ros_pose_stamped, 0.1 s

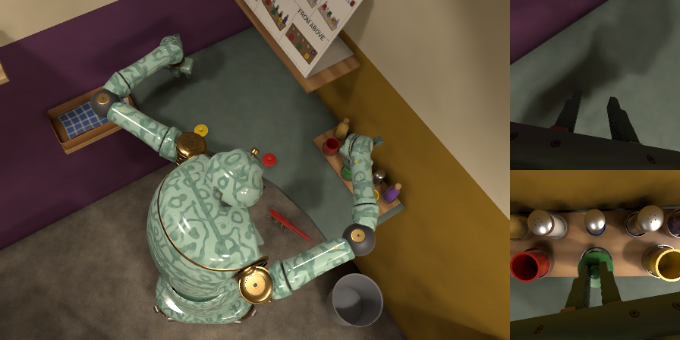R 630 -16 96, 24 5 -97, 26 -97 1, 15. L 252 625 82, 16 19 -97, 75 -66 -1, 37. Base. Camera -15 -384 1451, 22 34 -91, 88 -47 3
right_pose: {position: {x: 0.6298, y: -0.0159, z: 0.0957}, orientation: {x: -0.984, y: -0.129, z: -0.123, w: 0.012}}
right_gripper: {position: 0.0145}
left_pose: {position: {x: 0.2518, y: 0.6255, z: 0.0819}, orientation: {x: -0.905, y: -0.405, z: -0.112, w: 0.057}}
left_gripper: {position: 0.0370}
base: {forward: 0.0000, left: 0.0000, turn_left: 0.000}

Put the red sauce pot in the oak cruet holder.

right_pose: {position: {x: 0.6299, y: -0.0155, z: 0.0931}, orientation: {x: -0.984, y: -0.129, z: -0.123, w: 0.012}}
right_gripper: {position: 0.0001}
left_pose: {position: {x: 0.2517, y: 0.6254, z: 0.0819}, orientation: {x: -0.905, y: -0.405, z: -0.112, w: 0.057}}
